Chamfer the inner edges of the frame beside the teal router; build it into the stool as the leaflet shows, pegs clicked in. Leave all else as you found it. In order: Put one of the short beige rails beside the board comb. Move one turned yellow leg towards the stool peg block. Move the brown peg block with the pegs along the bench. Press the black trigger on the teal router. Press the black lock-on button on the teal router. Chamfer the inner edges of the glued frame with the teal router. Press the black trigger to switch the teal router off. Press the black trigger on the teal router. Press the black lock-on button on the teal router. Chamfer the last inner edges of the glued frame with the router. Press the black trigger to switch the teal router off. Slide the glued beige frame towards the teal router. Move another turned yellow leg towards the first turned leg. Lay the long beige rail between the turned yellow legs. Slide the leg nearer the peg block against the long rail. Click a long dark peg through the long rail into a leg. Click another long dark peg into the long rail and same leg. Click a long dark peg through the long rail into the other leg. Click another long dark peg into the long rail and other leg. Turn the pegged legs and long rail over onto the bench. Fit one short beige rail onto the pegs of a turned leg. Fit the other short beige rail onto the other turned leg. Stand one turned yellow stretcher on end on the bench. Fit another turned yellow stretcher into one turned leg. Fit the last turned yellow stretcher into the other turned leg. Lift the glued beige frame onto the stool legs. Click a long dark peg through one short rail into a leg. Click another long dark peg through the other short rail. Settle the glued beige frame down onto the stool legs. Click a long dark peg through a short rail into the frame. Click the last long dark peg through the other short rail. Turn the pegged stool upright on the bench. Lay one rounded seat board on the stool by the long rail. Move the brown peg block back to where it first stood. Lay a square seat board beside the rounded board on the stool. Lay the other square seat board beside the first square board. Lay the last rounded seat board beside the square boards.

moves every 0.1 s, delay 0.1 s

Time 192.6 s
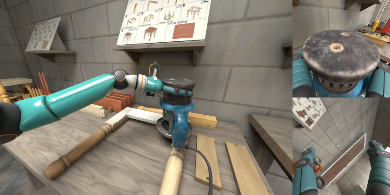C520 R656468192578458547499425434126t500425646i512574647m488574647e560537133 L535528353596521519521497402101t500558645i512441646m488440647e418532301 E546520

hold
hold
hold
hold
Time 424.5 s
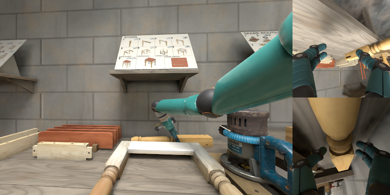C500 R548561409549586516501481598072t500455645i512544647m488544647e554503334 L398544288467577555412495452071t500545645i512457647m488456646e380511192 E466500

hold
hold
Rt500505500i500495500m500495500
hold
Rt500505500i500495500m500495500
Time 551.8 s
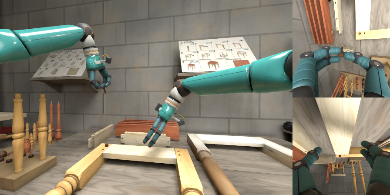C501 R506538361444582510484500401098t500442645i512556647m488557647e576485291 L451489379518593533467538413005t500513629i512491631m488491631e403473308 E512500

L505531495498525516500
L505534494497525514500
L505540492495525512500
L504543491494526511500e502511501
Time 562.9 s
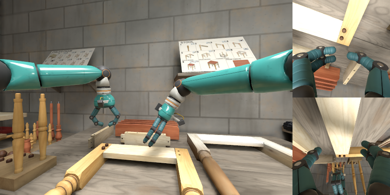C501 R506538362443582510484500401098t500442645i512556647m488557647e576485291 L456530375503599513401505487023t500521630i512481631m488481631e408485310 E512500

L500451524511495495500
L499451523511496494500
L497449522512496493500
L496449520512496493500
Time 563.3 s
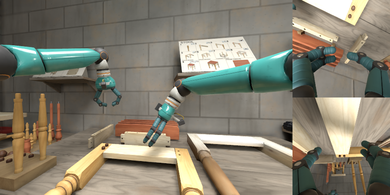C501 R506538362443582510484500401098t500442645i512556647m488557647e576485291 L456508386510595530403516482023t500521630i512481631m488481631e409477311 E512500

L495449518512496493500
L494449518513496492500e495480497
L490449519514496490500e492483495
L485455518515496489500
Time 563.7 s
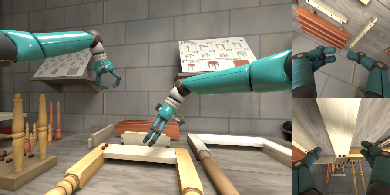C501 R506538362443582510484500401098t500442645i512556647m488557647e576485291 L454484395518586548407531481023t500521630i512481631m488481631e409469311 E512500

L476479516512495489500
L465503513507493490500
L457518505499489493500
L451521498492485494500
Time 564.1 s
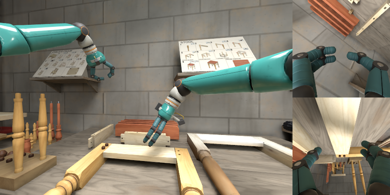C501 R506537362443582510484500401098t500442645i512556647m488557647e576485291 L443473403526573563415548480023t500521630i512481631m488481631e402469307 E512500

L450521494489484494500
L451521491489484495500
L450523488489483495500
L451523487489482495500
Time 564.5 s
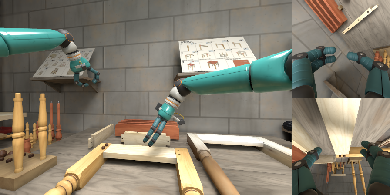C501 R506537362443582510484500401098t500442645i512556647m488557647e576485291 L421483400519579558427551454023t500521630i512481631m488481631e394470302 E512500

L453522484489482495500
L454522482489482495500
L455524480490482496500
L455525478490481496500e485498485
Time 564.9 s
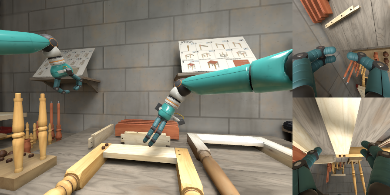C501 R506537362443582510484500401098t500442645i512556647m488557647e576485291 L400493393511587548448546428023t500521630i512481631m488481631e388471296 E512500

L456525475490481497500
L459526473490482497500
L463530471490482498500
L466531471490483499500
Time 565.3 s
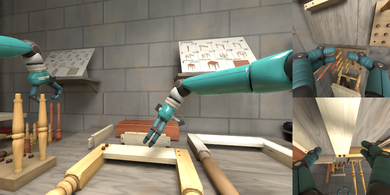C501 R506538361443582510484500401098t500442645i512556647m488557647e576485291 L380505382504593537473536411023t500521630i512481631m488481631e381471289 E512500

L471535470490485500500
L476538470491486501500
L483542470492489501500
L490545470492492501500e490500484
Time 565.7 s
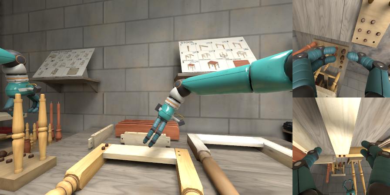C501 R506538361443582510484500401098t500442645i512556647m488557647e576485291 L367521369497597523496523403023t500521630i512481631m488481631e375472281 E512500

L496547470492495501500e492499487
L501546471493498500500
L504537476495500500500
L505527482497500500500
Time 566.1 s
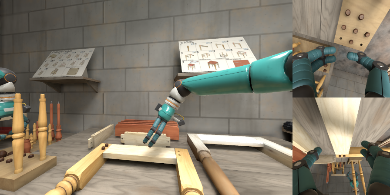C501 R506538361443582510484500401098t500442645i512556647m488557647e576485291 L364541355494599512504512401023t500521630i512481631m488481631e371472274 E512500

L503514491498500499500
L501505497
hold
hold
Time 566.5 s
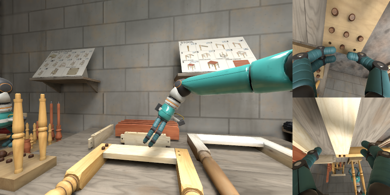C501 R506538361443582510484500401098t500442645i512556647m488557647e576485291 L366549350495599508504509400023t500521630i512481631m488481631e370473273 E512500

L500504500
L499510500
L498515499
L498517499
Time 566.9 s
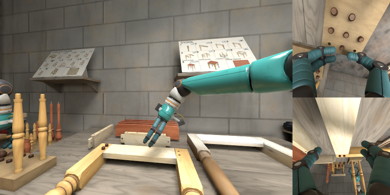C501 R506538362443582510484500401098t500442645i512556647m488557647e576485291 L365551350495600508504509400023t500521630i512481631m488481631e370474273 E512500

L498515500
L499512500
L499510500
L500509500
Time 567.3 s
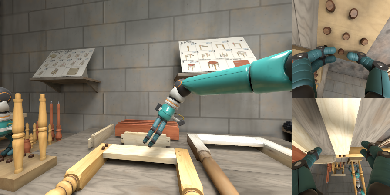C501 R506538361443582510484500401098t500442645i512556647m488557647e576485291 L365557350495600508504509400023t500521630i512481631m488481631e371478273 E512500

L500507500
L500505500
Lt500500501
hold
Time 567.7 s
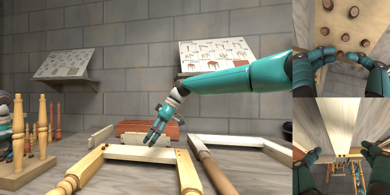C501 R506538362443582510484501401098t500442645i512556647m488557647e576485291 L364560350495600508504508400022t500520628i512481631m488481631e371480274 E512500

hold
Lt500501503
Lt500497502i500504500m500505500
L500503501t500496502i500505500
L500502501t500496501i500505500m500505500
Lt500497501i500505500m500505500
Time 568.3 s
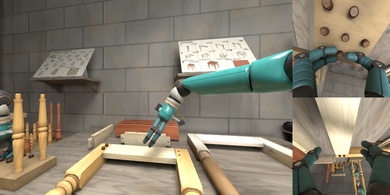C501 R506538361443582510484500401098t500442645i512556647m488557647e576485291 L365560350495600508504508400016t500517628i512484631m488485631e371480274 E512500

Lt500498501i500505500m500505500
Lt500498501i500505500m500505500
Lt500497501i500505500m500505500
Lt500497501i500505500m500506500
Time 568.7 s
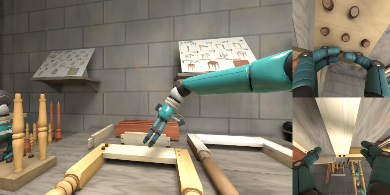C501 R506538361443582510484500401098t500442645i512556647m488557647e576485291 L365560350495600508504508400008t500514629i512489631m488490631e371480274 E512500

Lt500501500i500501499m500501499
L500502500t500500499i500502498m500501498
hold
Lt500498500i500503499m500502499
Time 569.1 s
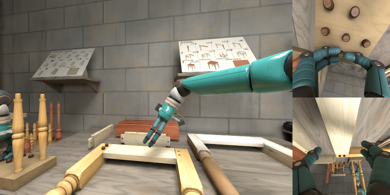C501 R506538361443582510484500401098t500442645i512556647m488557647e576485291 L365560350495600508504509400006t500514628i512491630m488491630e371480274 E512500

hold
hold
L500496500
L500490500
L500484500
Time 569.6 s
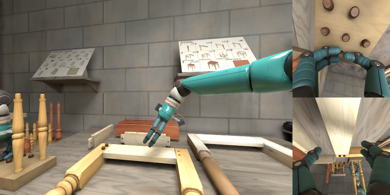C501 R506538361443582510484500401098t500442645i512556647m488557647e576485291 L365559350495600508504508400005t500514629i512491631m488492631e371480273 E512500

L500481500
L500480501
R502500501500501500500 L501479504501499500500
R512497504500503500500 L504474518504496499500
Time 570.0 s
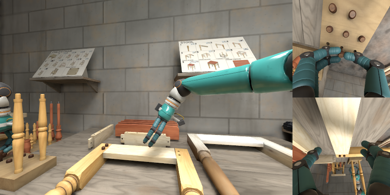C501 R506538362443582510484500401098t500442645i512556647m488557647e576485291 L365551350495600508504509400005t500514629i512491631m488492631e370475273 E512500

R523495508499505499500 L508468532508493498500
R529494510499506499500 L511465540510491498500
R530493511499506499500 L512463542510490497500
R530494510499506499500 L514462540509490496500
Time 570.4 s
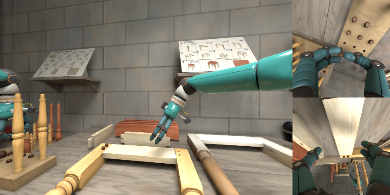C501 R515536365445583513477500403098t500442645i512556647m488557647e580484290 L368538362496598518514519403005t500514629i512491631m488492631e373475277 E512500

R531494509500506498500 L515461538509491496500
R532494508500507498500 L518459536509492496500
R531494508499507498500 L520459534508492496500
R531495508499507497500e509491498 L522458532507493496500
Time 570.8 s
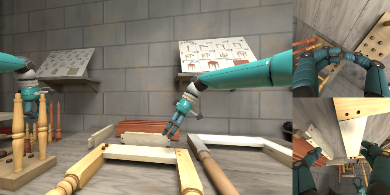C501 R529533369448584517468500405098t500442645i512556647m488557647e586482289 L375520380499595531529530409005t500514629i512491631m488492631e380476288 E512500

R532495508500507496500e510490498 L524457530507494495500
R532496507500507496500e510492497 L527458527506496496500
R531497507500508495500 L530459525505498498500
R532498508501508494500 L535461524504502500500
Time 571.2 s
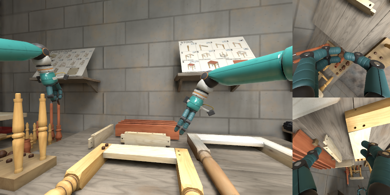C501 R543531372455586522458501409098t500442645i512556647m488557647e590478288 L385501393502591540539536415005t500514629i512491631m488492631e391471299 E512500

R531499508501508492500 L539467523503506503500
R529500509501509490500 L542485520502513508500
R525501509502508490500 L542501516500519511500
R514502506502505493500 L545505510499520507500
